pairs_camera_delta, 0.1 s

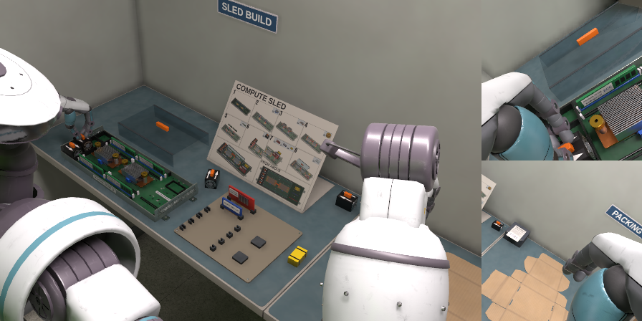R 251 113 857, -2 80 60, 67 -44 60, 119, tips 21 -14 152, 30 130 154, 6 130 155. L -564 -95 1851, -2 80 60, -66 44 -61, 5, tips 21 -45 153, 33 -71 154, 9 -71 154. Base. Camera 1133, 2 -80 -60

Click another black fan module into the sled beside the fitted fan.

R: position x=+0 y=+0 z=+0 thumb thumb_x=+0 thumb_y=+0 thumb_z=+0 index index_x=+0 index_y=+0 index_z=+0 | L: position x=+0 y=+2 z=+2 grip=-5 thumb thumb_x=+0 thumb_y=-12 thumb_z=-4 index index_x=-1 index_y=+6 index_z=-2 middle middle_x=-1 middle_y=+6 middle_z=-3 | base forward=+0 left=+0 turn_left=+0.0
